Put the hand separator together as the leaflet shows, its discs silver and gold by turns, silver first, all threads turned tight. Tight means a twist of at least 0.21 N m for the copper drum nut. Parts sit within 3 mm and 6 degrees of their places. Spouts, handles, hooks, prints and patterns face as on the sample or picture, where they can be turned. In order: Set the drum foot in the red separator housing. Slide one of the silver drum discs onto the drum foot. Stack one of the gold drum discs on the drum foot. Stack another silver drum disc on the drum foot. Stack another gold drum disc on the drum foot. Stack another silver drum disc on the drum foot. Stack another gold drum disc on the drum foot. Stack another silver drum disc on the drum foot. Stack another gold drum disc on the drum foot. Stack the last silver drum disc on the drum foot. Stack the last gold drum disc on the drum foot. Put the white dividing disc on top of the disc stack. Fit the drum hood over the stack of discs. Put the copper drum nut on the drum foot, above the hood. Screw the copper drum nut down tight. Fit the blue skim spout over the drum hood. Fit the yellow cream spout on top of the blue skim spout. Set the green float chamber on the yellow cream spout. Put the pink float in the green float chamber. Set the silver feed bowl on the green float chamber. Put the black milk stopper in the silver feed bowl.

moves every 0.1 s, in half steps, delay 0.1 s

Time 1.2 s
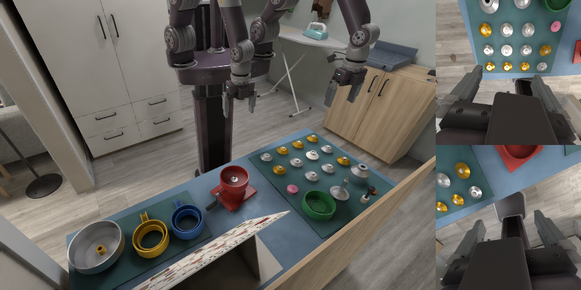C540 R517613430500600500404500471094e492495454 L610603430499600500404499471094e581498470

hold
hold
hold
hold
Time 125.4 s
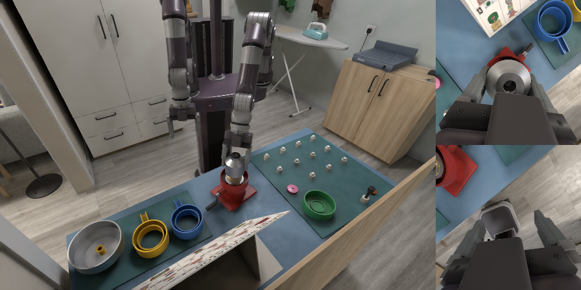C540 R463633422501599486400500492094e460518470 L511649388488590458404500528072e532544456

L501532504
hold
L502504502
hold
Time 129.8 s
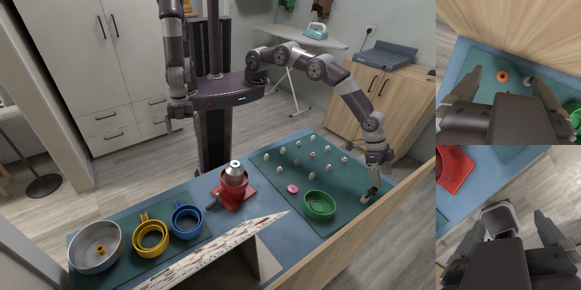C540 R462633423502599485400501492094e460518469 L652660386527586458423493436094e599578455

hold
L501508488505496495500
hold
L500506490
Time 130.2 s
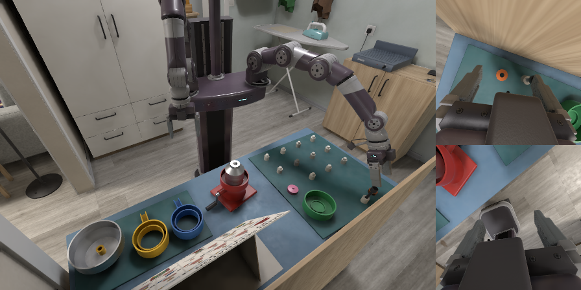C540 R464633422501599486400500492094e460518470 L652660384524587457423491437094e599576455

hold
L503506505
L503506505
L503504505
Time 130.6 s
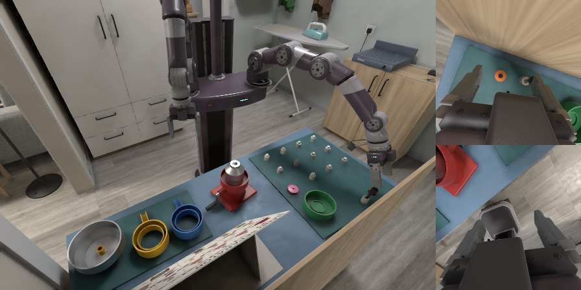C540 R463633422501599486400500492094e460518470 L652660385527587459423494436094e598575455

L501504504503498497500
L501502504
L501500504
L501498504503498497500
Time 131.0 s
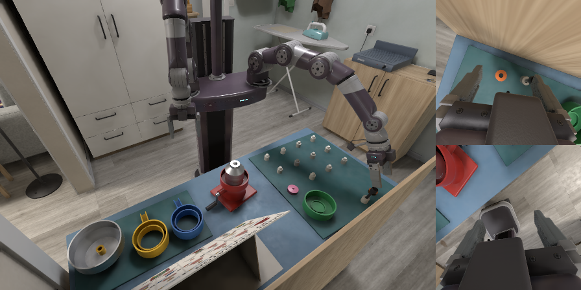C540 R464633422501599486400500492094e460518470 L652660385528587460423495436094e598574455

L504488509505496495500
L504484509507496495500
L503486507
hold
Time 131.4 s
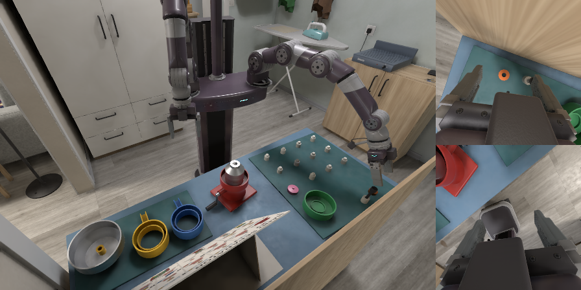C540 R464633422501599486400500492094e460518470 L653658386530588463425499434094e597572454

hold
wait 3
L496498501
hold
L496498501
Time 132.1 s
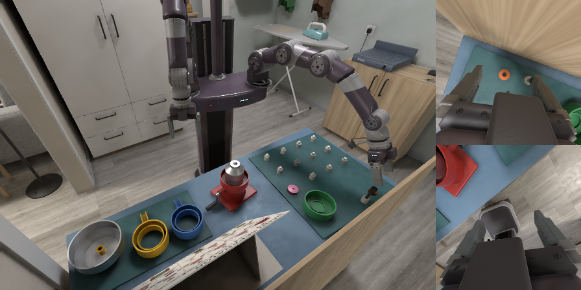C540 R464633422501599486400500492094e460518470 L652658386531588463425499434094e597572454

hold
hold
L498498502500500500460
L498498502500500500460
L500498502500500500462
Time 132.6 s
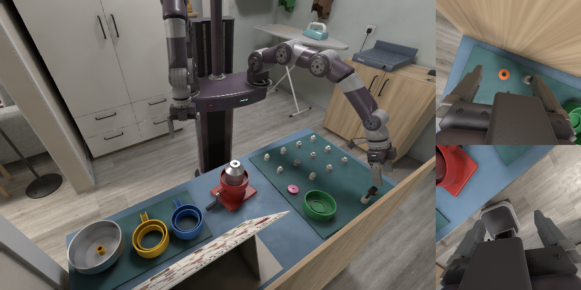C540 R464633422501599486400500492094e460518470 L652658386531588463425499434053e597572454

hold
L500496502
L498488502
L498482502
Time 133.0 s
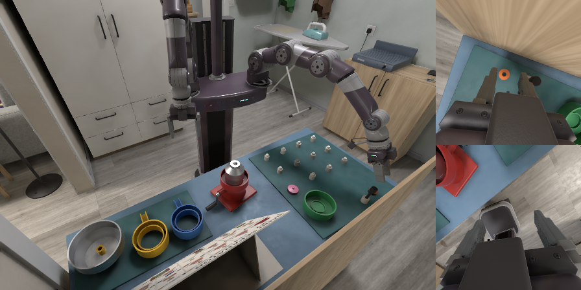C540 R464633422501599486400500492094e460518470 L652657386531588463425499434041e597571454

L502506500502498498500
L508540502505498497500
L506568501
L504572501
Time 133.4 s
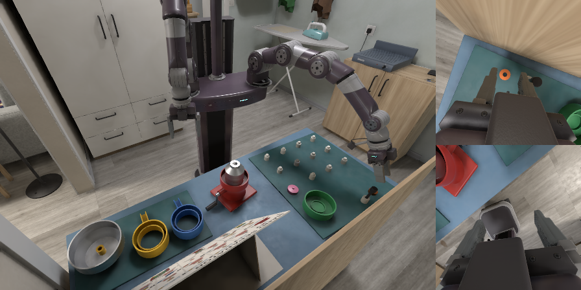C540 R464633422501599486400500492094e460518470 L653664386532588466425501434041e597578453

L500556502
L498534502
L498514502
hold
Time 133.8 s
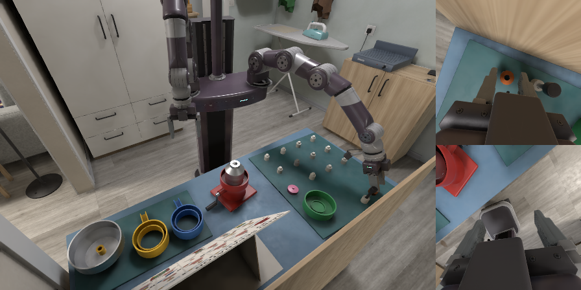C540 R464633422501599486400500492094e460518470 L653673386532588466425501434041e598585452

hold
L498510502
L500522502
L500528502
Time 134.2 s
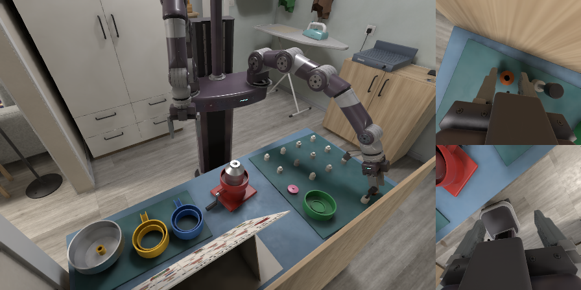C540 R464633422501599486400500492094e460518470 L653674386532588466425501434041e598588452

L500524502
L498516502
hold
hold
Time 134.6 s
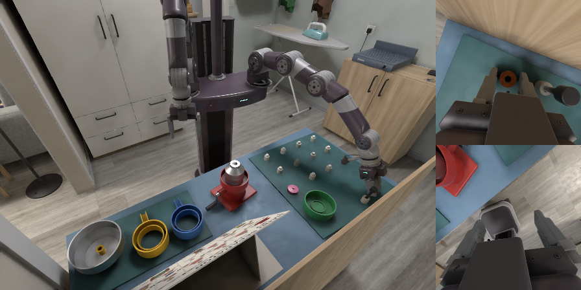C540 R464633422501599486400500492094e460518470 L654679386532588466425501434041e598591452

hold
L500498502500500500478
hold
hold
hold
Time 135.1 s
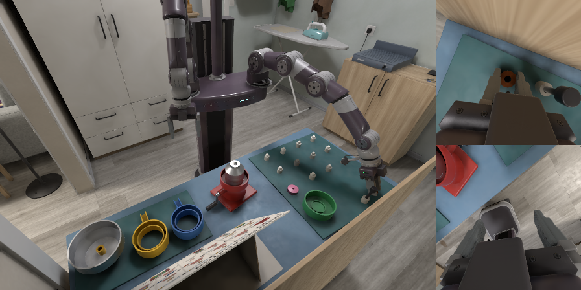C540 R464633422501599486400500492094e460518470 L654679386532588465425501434029e598591452

L498490502
L498476502
L495458515500498500500
L485442540500494502500
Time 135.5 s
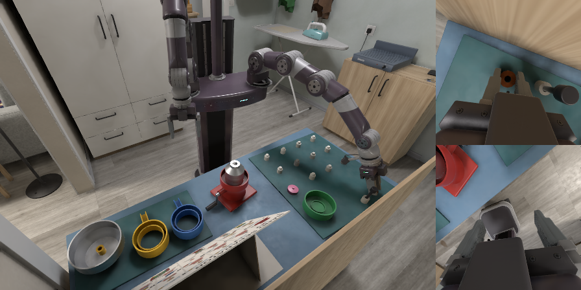C540 R464633422501599486400500492094e460518470 L654676386532588465425501434029e598586453

L475434566497490503500
L466436587497486503500
L464440598499484506500
L463444602499484506500
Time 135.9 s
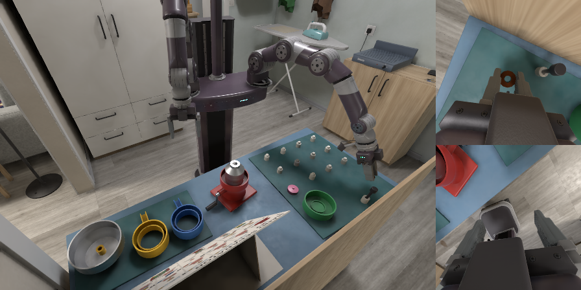C540 R464633422501599486400500492094e460518470 L648664400533588466431498428029e595563460

L463444602499484506500
L462446604499482506500
L463446600499482506500
L465450595499482506500
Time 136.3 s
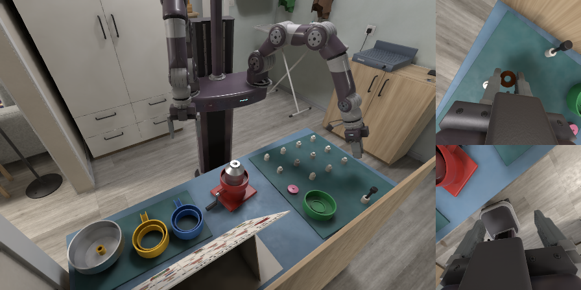C540 R464633422501599486400500492094e460518470 L641653421534588468440494420029e590546473

L471458575499486504500
L480472553502490502500
L489484530502494502500
hold
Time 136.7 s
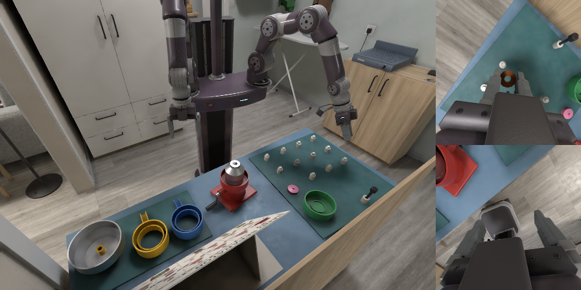C540 R464633422501599486400500492094e460518470 L636645435535589470447492415029e584538481

L499498504
hold
hold
B500498495
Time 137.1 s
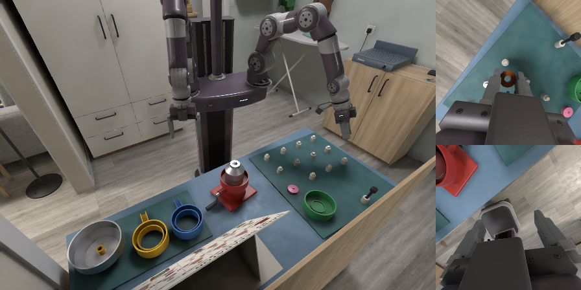C540 R464633422501599486400500492094e460518470 L636645435534589471448492415029e585538481

B501491481
B501482463
B501474448
B501470441
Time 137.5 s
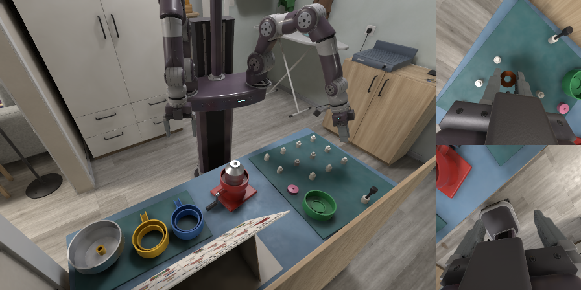C540 R454633424500599486400499499094e450518471 L626645425532589468442492419029e575538471

B501471442
B501476451
B501484467
B501493484
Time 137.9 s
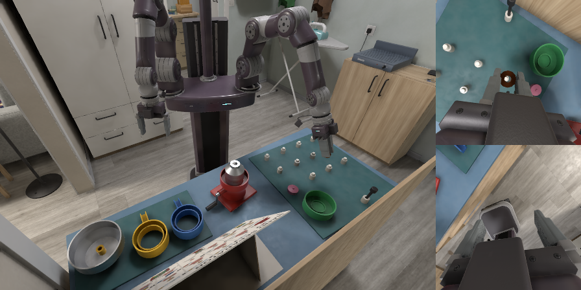C540 R428633428498599486401500514094e435518476 L598645403528589464430493429029e559538458

B503494485
L504502502 B506488470
B509479452
B511474442
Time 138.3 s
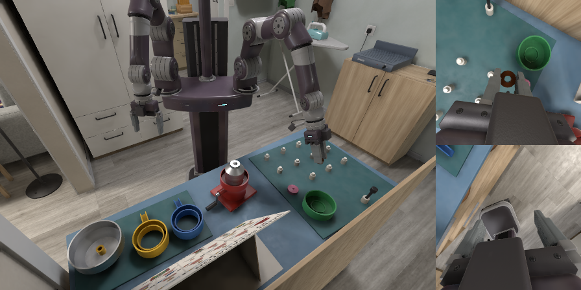C540 R418632431496599486403499523094e427518478 L585646391523589461424492436029e549538449

B512473441
B511477448
B507484462
B503492480
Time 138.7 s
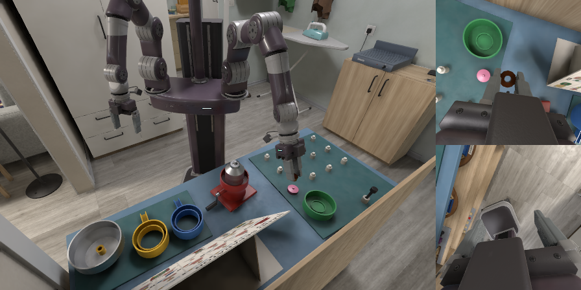C540 R395633437495599487407500537094e414518482 L555645372518589459415493447029e530538436

B504495486
B510493475
B516487457
B521483444
